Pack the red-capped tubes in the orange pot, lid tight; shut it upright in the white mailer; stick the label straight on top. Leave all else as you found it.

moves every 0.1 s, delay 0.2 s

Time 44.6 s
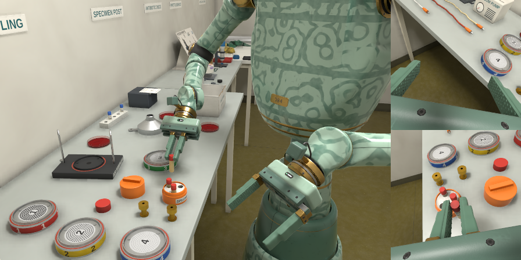C524 R484611444476558422404500529014e506555557 L519601365422553467460500592110e632561370

hold
R500499500
hold
hold
R502503495
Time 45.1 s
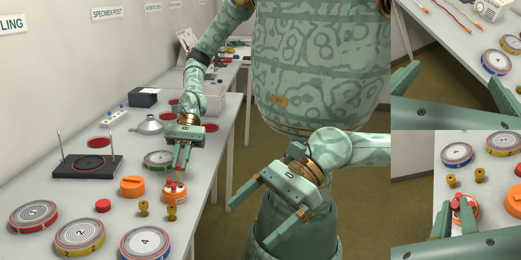C524 R488613437481557420403500522014e503558549 L520601365422553467460500592110e632561370

R504507491
R503509493
R501510498
R501516501
R501521501
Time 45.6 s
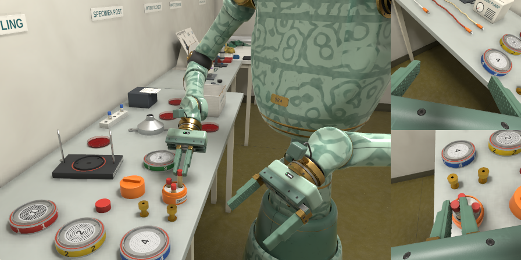C524 R489617434481557420403500522014e504561546 L520601365422553467460500592110e632561370

R500515500
R500505500
hold
hold
hold
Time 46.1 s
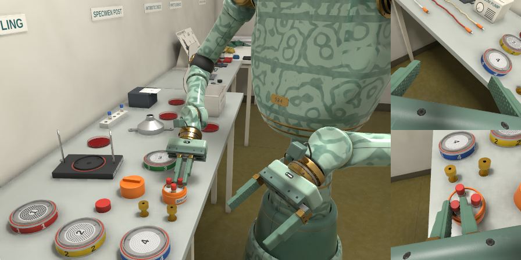C524 R489623434481557420403499522014e506563544 L520601365422553467460500592110e632561370

R500500500500500499507
hold
R500499500500500500500
hold
hold
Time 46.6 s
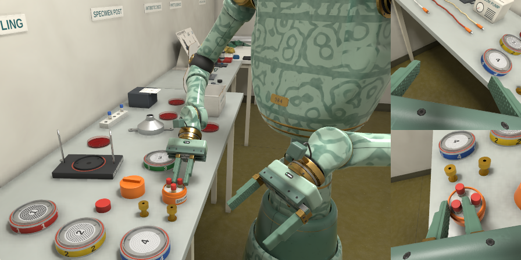C524 R489623434482557420403500522021e506563544 L520601365422553467460500592110e632561370

R500500500
R500499500
R500497500e503501501
R499488502500501500500
R498475505501502499500
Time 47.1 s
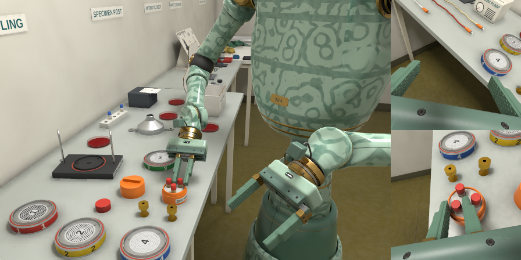C524 R489622434482557420403500522021e506563544 L520601365422553467460500592110e632561370

R490475507506508494515
R478488506512517487500
R470500505517523483527
R468505505518525482500
R469506506519526482514e490507465
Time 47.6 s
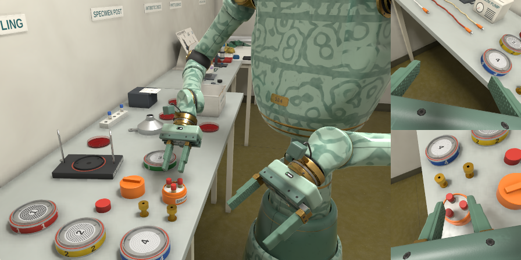C524 R482614437477570432409508540049e503560546 L520601365422553467460500592110e632561370

R469505506519526482500
R470505506519526481514
R471504506519526481500
R472503506519526482514
R472503505519526482500
